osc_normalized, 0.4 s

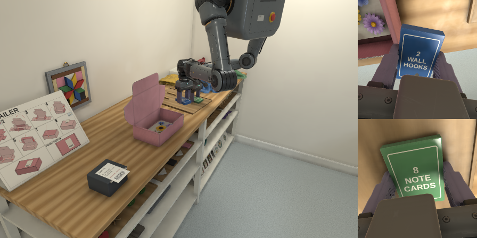R 411 -83 863, 0 0 -100, 26 -97 0, 72. L 231 199 991, 0 0 -100, 0 -100 0, 53. Base. Camera -762 1118 1586, 66 -59 -47, -65 -76 3

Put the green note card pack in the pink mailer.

[-0.023, -0.013, 0.371, 0.000, 0.000, -0.014, -0.33, 0.000, 0.000, 0.000, 0.000, 0.000, 0.000, 0.09, 0.000, 0.000, 0.000]
